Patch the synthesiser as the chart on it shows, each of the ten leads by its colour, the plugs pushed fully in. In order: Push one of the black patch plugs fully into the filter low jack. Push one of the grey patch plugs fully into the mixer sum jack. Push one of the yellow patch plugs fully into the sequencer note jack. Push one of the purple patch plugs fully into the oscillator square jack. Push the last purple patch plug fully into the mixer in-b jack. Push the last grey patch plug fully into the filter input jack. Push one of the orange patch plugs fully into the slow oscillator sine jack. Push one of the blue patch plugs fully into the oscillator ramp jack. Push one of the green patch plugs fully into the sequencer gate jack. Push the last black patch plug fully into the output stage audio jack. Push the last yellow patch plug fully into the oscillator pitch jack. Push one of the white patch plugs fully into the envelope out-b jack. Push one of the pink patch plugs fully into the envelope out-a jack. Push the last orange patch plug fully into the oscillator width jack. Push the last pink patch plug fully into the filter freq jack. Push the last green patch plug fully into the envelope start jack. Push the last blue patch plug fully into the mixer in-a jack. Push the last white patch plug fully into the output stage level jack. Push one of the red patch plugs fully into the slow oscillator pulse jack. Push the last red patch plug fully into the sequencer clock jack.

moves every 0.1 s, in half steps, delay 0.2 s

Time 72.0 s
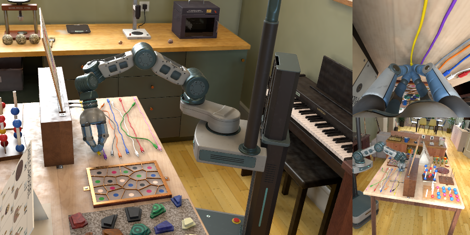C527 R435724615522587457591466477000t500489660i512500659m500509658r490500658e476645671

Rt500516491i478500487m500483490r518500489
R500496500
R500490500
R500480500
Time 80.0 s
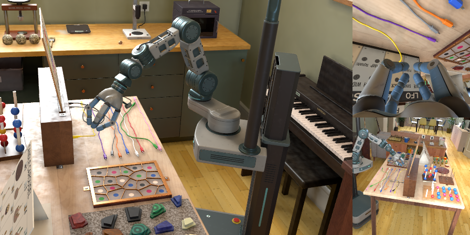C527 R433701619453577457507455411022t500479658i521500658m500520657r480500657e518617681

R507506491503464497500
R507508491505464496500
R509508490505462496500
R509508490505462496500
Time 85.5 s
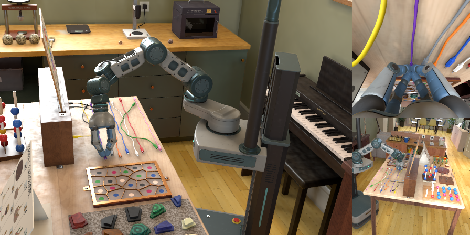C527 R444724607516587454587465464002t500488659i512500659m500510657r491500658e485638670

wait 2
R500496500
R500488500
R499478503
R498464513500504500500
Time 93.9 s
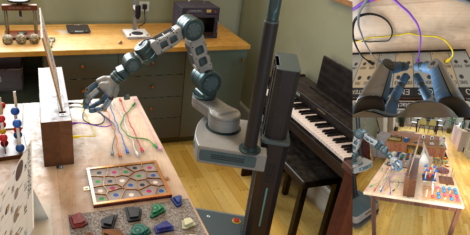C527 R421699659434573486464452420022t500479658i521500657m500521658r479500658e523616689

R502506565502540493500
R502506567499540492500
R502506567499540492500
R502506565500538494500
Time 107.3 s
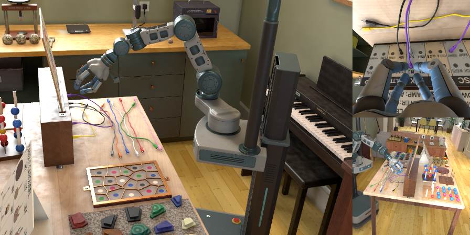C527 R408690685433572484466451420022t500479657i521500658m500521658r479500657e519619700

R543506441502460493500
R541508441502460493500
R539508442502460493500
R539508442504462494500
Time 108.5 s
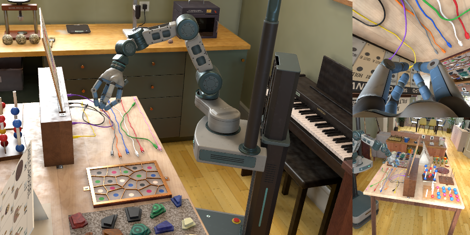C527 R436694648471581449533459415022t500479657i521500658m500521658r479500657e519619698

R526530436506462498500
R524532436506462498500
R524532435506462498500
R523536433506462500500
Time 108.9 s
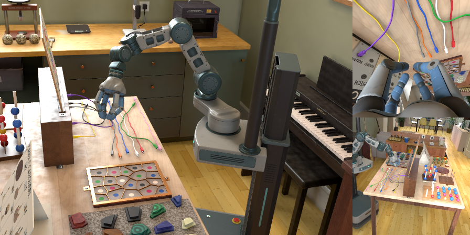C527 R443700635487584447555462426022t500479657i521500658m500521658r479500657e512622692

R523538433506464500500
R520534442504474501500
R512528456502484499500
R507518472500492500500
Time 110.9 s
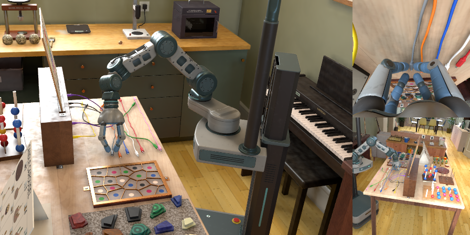C527 R450724614508587452580466451022t500479657i521500658m500521658r479500657e496633677

hold
hold
Rt500505500i495500500m500495500r505500500
hold
Rt500505500i495500500m500495500r505500500
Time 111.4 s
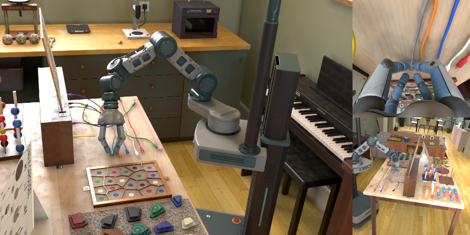C527 R450724614508587452580466451022t500479657i521500658m500521658r479500657e495633677

Rt500505500i495500500m500495500r505500500
Rt500505500i495500500m500495500r505500500
Rt500505500i494500500m500495500r505500500
Rt500506500i493500499m500495500r505500500
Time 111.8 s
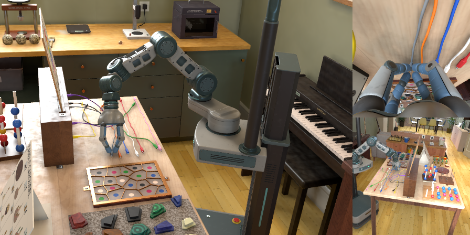C527 R450724614508587452580466451011t500485658i516500658m500515658r485500657e495633677

Rt500507499i492500499m500494500r506500500
Ri492500498m500494499r506500499
Rt500510495i486500493m500488494r512500494
Rt500517491i476500486m500479487r521500487
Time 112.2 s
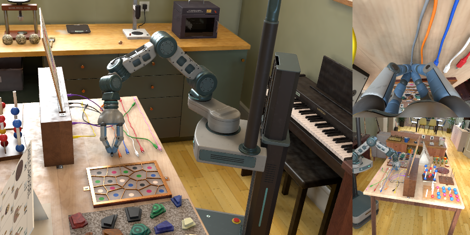C527 R450724614508587452580466451004t500488660i514500660m500511659r488500659e495633677

Rt500522487i469500480m500472481r528500481
Rm500473482r527500482
Rm500474483r526500483
Rt500516491i477500487m500481489r519500489
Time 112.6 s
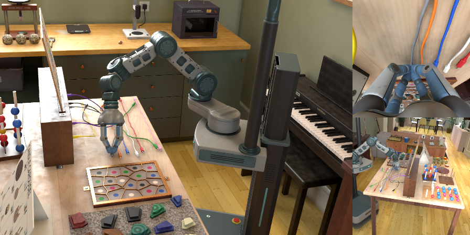C527 R450724614508588452580466451001t500489659i512500659m500509658r490500658e495633677

Rt500512494i483500491m500487493r513500493
hold
Rt500514493i481500490m500484491r516500491
Rt500516492i478500488m500481489r519500489
Rt500521487i470500481m500474482r527500482
Rt500526483i464500474m500467476r533500476
Rt500525484i465500475m500469477r532500477
R500500500t500519489i473500483m500477485r523500485
Rt500516491i478500487m500482489r519500489
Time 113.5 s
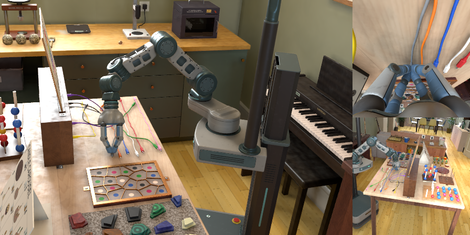C527 R450724614508587452580466451000t500489659i512500660m500509658r491500658e495633677

R500498500
R500492500
R500484500
R500472506500504500500
R501456516500510500500
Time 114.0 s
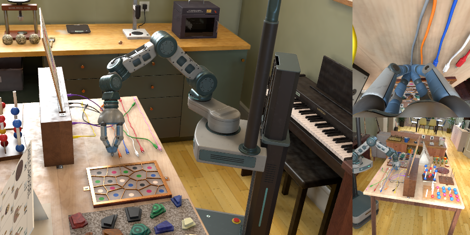C527 R450723614508588452580466451001t500489659i512500660m500509658r490500659e496633677

R503446533500520500500
R504442547500528500500
R505446557500534500500t500517491i476500486m500480488r521500488
R505452562500538500500
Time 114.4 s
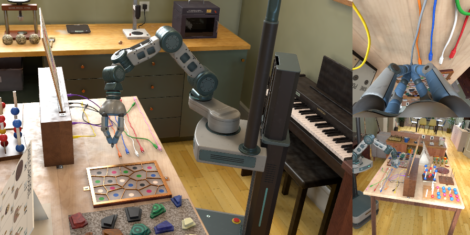C527 R450714619503588452575466443001t500489659i512500660m500509658r490500659e501628680

R503458563499538498500t500519489i473500483m500476485r524500485
R500462566499538498500t500522487i469500480m500473482r528500481
R497466571500538500500t500524485i466500477m500470479r531500478
R495468576500536500500t500526483i463500474m500467476r533500475
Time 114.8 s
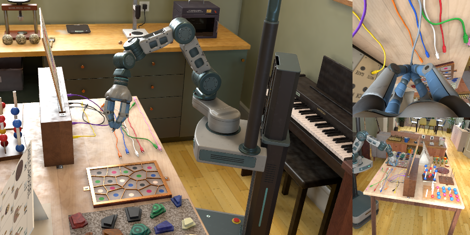C527 R451704632490587452556465425001t500489659i512500660m500509658r490500659e514620689

R490470580502536499500t500528481i461500470m500465472r536500472
R483474584502538499500
R480478588500538500500
R477480593500538500500t500523486i467500478m500472480r529500480e528500526
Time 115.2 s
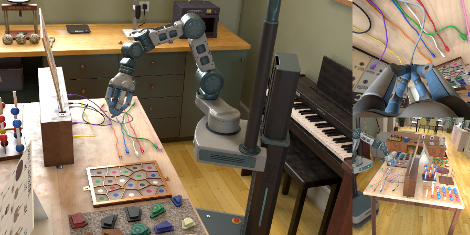C527 R448697648477587457533466412000t500489659i512500660m500508658r491500658e525616696

R472482595500538500500t500517490i475500485m500480487r521500487
R468482596500536500500t500516491i478500487m500482489r519500489
R459486595500536500500
R449488592502538499500
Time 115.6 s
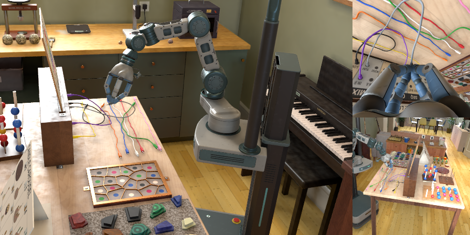C527 R443693669466587465508465407001t500489659i512500660m500509658r491500658e532615701

R436488584502536499500
R421490572500532500500t500517491i476500486m500480488r521500487
R410496557500528500500
R403500544501524502500t500519489i473500483m500476485r524500484
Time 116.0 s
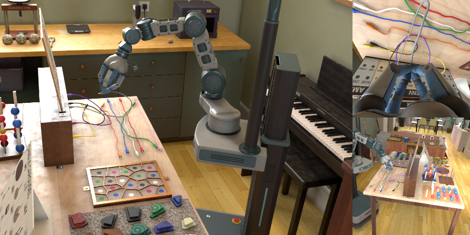C527 R431690688459588475483466408001t500489659i512500660m500509658r490500659e528616704

R397508527501518502500t500522487i470500480m500473482r527500482
R395518513501514502500t500524485i466500477m500470479r530500479
R407524501503510501500t500526483i464500474m500467476r533500475
R429522491t500528481i461500470m500465472r536500472
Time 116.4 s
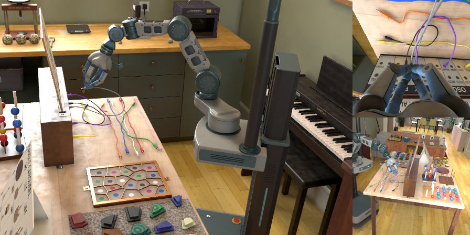C527 R410691697455588482468465412000t500489659i512500660m500509658r491500658e512622705

R452514485e456530490
R468506488
R478502493t500523486i467500478m500472480r529500480
R485500495t500517490i475500485m500480487r521500487
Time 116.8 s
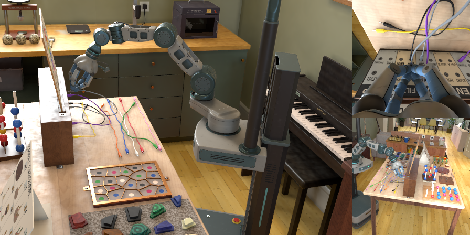C527 R396695695455588484465466413000t500489659i512500660m500508658r491500658e497630703

R490500497t500516491i478500487m500482489r519500489
hold
R499500498
hold
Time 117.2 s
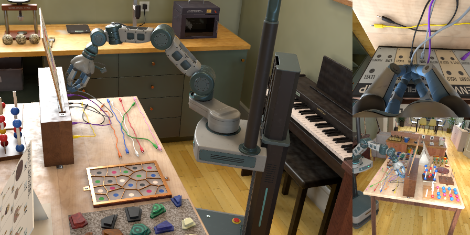C527 R393695694454588484465466413001t500489659i512500660m500509658r490500659e494632702

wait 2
Rt500518490i475500485m500478487r523500486
R497500499t500519489i474500484m500477486r523500485
hold
R496500499r524500485
R496500499498500501500t500522487i469500480m500473482r528500482
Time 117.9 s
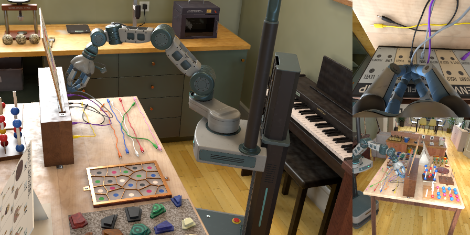C527 R393695694454588484465466413001t500489659i512500660m500509658r490500659e494632702

R495500498497500503500t500521488i470500481m500474483r527500483
R495500498496500508500t500519489i473500483m500477485r523500485
R497500497494500519500
R497500497492500530500t500522487i469500480m500473482r528500481
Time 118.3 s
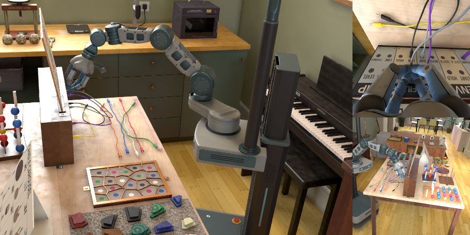C527 R393695694454587483466465413000t500489659i512500660m500508658r491500659e494632702

R497500497487500536500t500525484i465500475m500469477r532500477
R495500498487500534500t500524485i466500477m500470479r530500478
R492500496491500524500t500525484i465500475m500469477r531500477
R487498494t500528481i462500471m500466473r535500473
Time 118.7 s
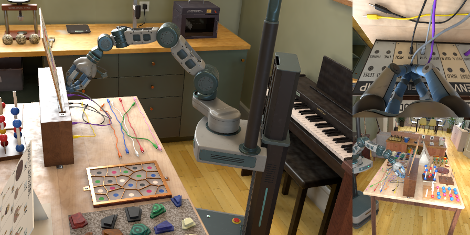C527 R392695694439576479473454415001t500489660i512500660m500508658r491500658e501630705

R482498491500498500500t500530479i458500467m500462469r538500469
R482496491502498495500t500533476i455500462m500459465r541500464
R482496491502500495500t500534475i454500460m500458463r543500462
hold
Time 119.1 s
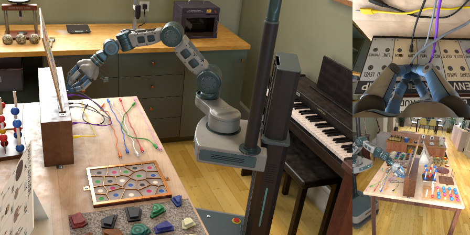C527 R392695694433570476476449417000t500489659i512500660m500508658r491500658e504630706

hold
hold
R492500496t500531478i457500465m500462468r539500467
R500500500t500516488i476500482m500480484r521500484
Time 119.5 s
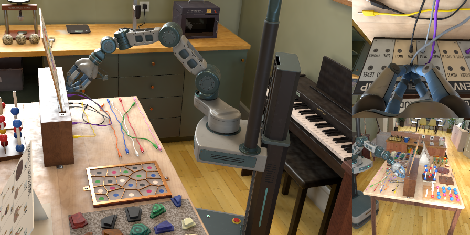C527 R392695694436573478474452416000t500489659i512500660m500508658r491500658e502630705

R501500502t500497496i500500495m500504497r497500496
R503500501t500491498i509500498m500513500r488500499
R508498504t500490499i510500499
R515498507t500491501i509500501
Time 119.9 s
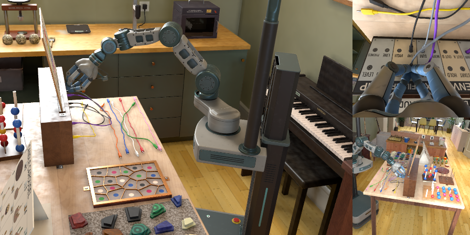C527 R391695693435572477475451416005t500486657i513500657m500511656r488500656e503630706

R525492510t500497501i504500501r497500501
R538484512t500501500i500500501
R555474519500508500500t500502500i499500500
R567470523499516498500
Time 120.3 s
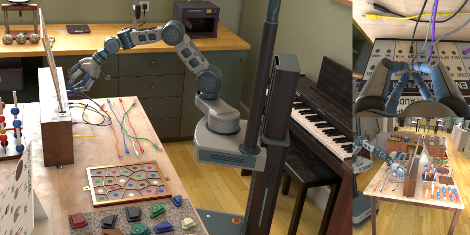C527 R396694695434572477475451416024t500477657i522500658m500521658r479500657e506628706

R555480519501526496500
R531498515502534495500
R512510511502538493500
R508512510500538494500
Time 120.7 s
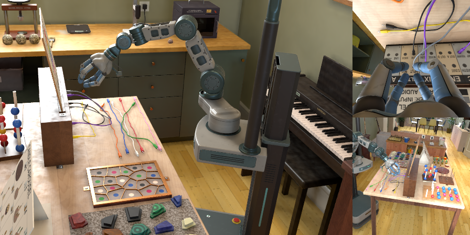C527 R407689700432572487463451421023t500479657i521500657m500521658r479500657e519621706

R508512510501538496500
R507512508501538496500
R508514510501540496500
R508514510501540496500e485510476
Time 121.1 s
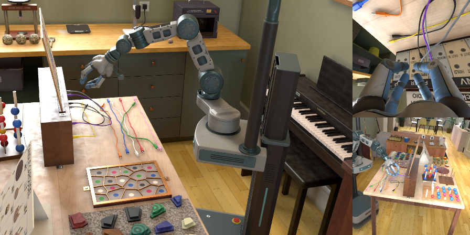C527 R409692703434575505441453434023t500479657i521500657m500521658r479500657e521619701

R508514510500538494500e481510477
R508512512498538494500
R508514510499538496500
R508514512499540496500
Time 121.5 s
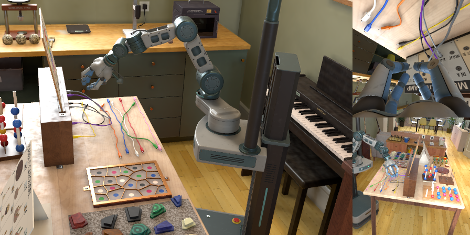C527 R412694706441577523423455454023t500479657i521500657m500521658r479500657e518620695

R508512512499538496500
R508514510499538496500
R508514510499538496500
R508512512497538497500
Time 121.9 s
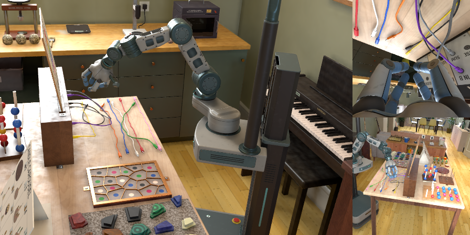C527 R414698709451579537413457478023t500479657i521500657m500521658r479500657e512621690

R508512512497538497500
R511514513497540497500
R508514512497538497500
R508512512497538497500
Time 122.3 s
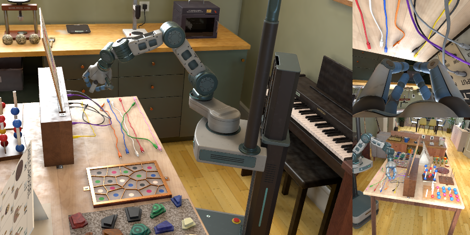C527 R416700711465581546409458505023t500479657i521500657m500521658r479500657e504624685

R509512514497538497500
R508514512497538497500
R508514512497538499500
R510512511497538499500
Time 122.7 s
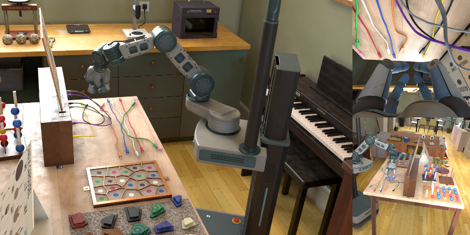C527 R418703714481583552414461531023t500479657i521500657m500521658r479500657e495628681

R511512513496538499500
R511514513496538499500
R510516516496538499500
R510518518496536499500
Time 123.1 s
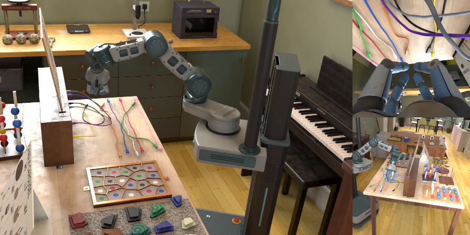C527 R421706717496585552426463556023t500479657i521500657m500521658r479500657e487633679

R510522522498528501500
R510522522500518500500
R507518519500510500500
R502510512
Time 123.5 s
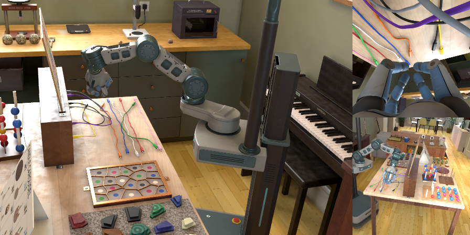C527 R423710721508587549441464572023t500479657i521500657m500521658r479500657e479638678

R502506506
R501502502
hold
hold
